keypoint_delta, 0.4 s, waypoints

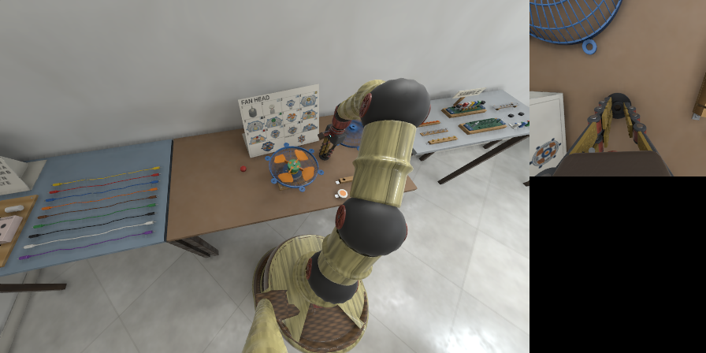R 333 766 605, 0 100 0, 40 0 -92, 23. Base. Camera 791, 0 86 51, 100 0 0

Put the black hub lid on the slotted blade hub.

R483397486499499496495499507
